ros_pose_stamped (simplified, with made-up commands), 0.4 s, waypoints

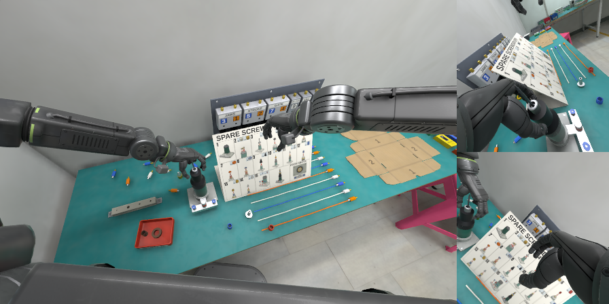R 462 -101 331, 0 0 -100, 86 50 0, 40, tips 12 13 105, 20 66 105, 5 65 105, -8 34 56, -18 33 50. L 427 144 192, -18 -15 -97, -67 74 1, 46, tips 12 -10 104, 20 -69 105, 5 -69 105, -8 -34 53, -19 -33 48. Base. Head 4 52. Camera 129 5 700, 61 5 -79, 8 -100 0
right_pose: {position: {x: 0.4622, y: -0.1008, z: 0.3314}, orientation: {x: -0.499, y: -0.867, z: -0.001, w: 0.001}}
right_gripper: {position: 0.0399}
right_thumb: {thumb_x: 0.0123, thumb_y: 0.0130, thumb_z: 0.1047}
right_index: {index_x: 0.0198, index_y: 0.0657, index_z: 0.1052}
right_middle: {middle_x: 0.0052, middle_y: 0.0653, middle_z: 0.1054}
right_ring: {ring_x: -0.0084, ring_y: 0.0339, ring_z: 0.0557}
right_little: {little_x: -0.0182, little_y: 0.0328, little_z: 0.0505}
left_pose: {position: {x: 0.4275, y: 0.1443, z: 0.1918}, orientation: {x: 0.356, y: -0.927, z: 0.040, w: 0.112}}
left_gripper: {position: 0.0460}
left_thumb: {thumb_x: 0.0123, thumb_y: -0.0102, thumb_z: 0.1045}
left_index: {index_x: 0.0199, index_y: -0.0688, index_z: 0.1051}
left_middle: {middle_x: 0.0053, middle_y: -0.0688, middle_z: 0.1048}
left_ring: {ring_x: -0.0081, ring_y: -0.0343, ring_z: 0.0532}
left_little: {little_x: -0.0185, little_y: -0.0333, little_z: 0.0480}
base: {forward: 0.0000, left: 0.0000, turn_left: 0.000}
head: {pan: 0.076, tilt: 0.908}

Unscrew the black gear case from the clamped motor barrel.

right_pose: {position: {x: 0.4615, y: -0.0996, z: 0.3316}, orientation: {x: -0.499, y: -0.867, z: -0.001, w: 0.001}}
right_gripper: {position: 0.0398}
right_thumb: {thumb_x: 0.0123, thumb_y: 0.0132, thumb_z: 0.1049}
right_index: {index_x: 0.0198, index_y: 0.0658, index_z: 0.1055}
right_middle: {middle_x: 0.0051, middle_y: 0.0655, middle_z: 0.1054}
right_ring: {ring_x: -0.0084, ring_y: 0.0338, ring_z: 0.0553}
right_little: {little_x: -0.0180, little_y: 0.0329, little_z: 0.0505}
left_pose: {position: {x: 0.4266, y: 0.1441, z: 0.1919}, orientation: {x: 0.009, y: -0.992, z: -0.001, w: 0.122}}
left_gripper: {position: 0.0459}
left_thumb: {thumb_x: 0.0121, thumb_y: -0.0103, thumb_z: 0.1045}
left_index: {index_x: 0.0206, index_y: -0.0691, index_z: 0.1051}
left_middle: {middle_x: 0.0054, middle_y: -0.0687, middle_z: 0.1048}
left_ring: {ring_x: -0.0081, ring_y: -0.0343, ring_z: 0.0547}
left_little: {little_x: -0.0175, little_y: -0.0333, little_z: 0.0490}
base: {forward: -0.0001, left: -0.0001, turn_left: 0.000}
head: {pan: 0.077, tilt: 0.907}
